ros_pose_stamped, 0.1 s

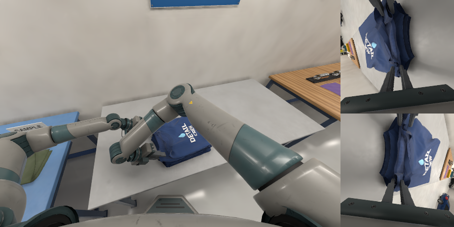R 388 50 889, 24 -63 -74, 26 -69 67, 18. L 563 123 889, 26 -67 -69, -25 65 -72, 19. Base. Head 0 48. Camera 134 4 1538, 67 0 -75, 0 -100 0
right_pose: {position: {x: 0.3882, y: 0.0496, z: 0.8886}, orientation: {x: 0.917, y: 0.168, z: 0.065, w: 0.355}}
right_gripper: {position: 0.0184}
left_pose: {position: {x: 0.5634, y: 0.1229, z: 0.8892}, orientation: {x: -0.168, y: 0.905, z: -0.384, w: 0.072}}
left_gripper: {position: 0.0190}
base: {forward: 0.0000, left: 0.0000, turn_left: 0.000}
head: {pan: -0.001, tilt: 0.838}

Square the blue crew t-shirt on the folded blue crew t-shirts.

right_pose: {position: {x: 0.3785, y: 0.0761, z: 0.8892}, orientation: {x: 0.928, y: 0.170, z: 0.060, w: 0.326}}
left_pose: {position: {x: 0.5537, y: 0.1492, z: 0.8894}, orientation: {x: -0.170, y: 0.914, z: -0.363, w: 0.066}}
base: {forward: 0.0000, left: 0.0001, turn_left: 0.000}
head: {pan: -0.001, tilt: 0.835}
